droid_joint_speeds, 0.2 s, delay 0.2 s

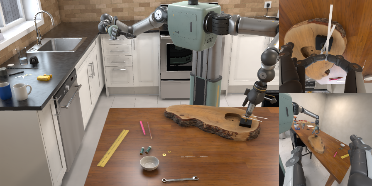R joints 11 60 14 113 -69 55 127, 427 -226 399, 1 100 -7, 96 1 28, 126, tips 0 -75 145, 23 74 147, 0 74 147, -23 74 147. L joints 85 107 -98 103 -72 13 -68, 302 574 102, 11 -23 -97, 89 45 0, 2, tips 0 13 129, 23 -87 140, 0 -7 132, -23 -88 140. Torso joints 852. Camera 1540 1221 863, -58 -69 -43, -75 66 -4

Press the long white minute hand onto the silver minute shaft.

[0.01, 0.00, -0.02, -0.01, 0.00, 0.00, 0.00, 0.00, 0.000, 0.000, 0.000, 0.000, 0.000, 0.000, 0.000, 0.000, 0.000, 0.000, 0.000, 0.000, -0.02, 0.01, -0.05, 0.02, 0.07, -0.02, 0.01, 1.00, 0.000, 0.000, 0.000, 0.000, 0.000, 0.000, 0.000, 0.000, 0.000, 0.000, 0.000, 0.000, 0.000]
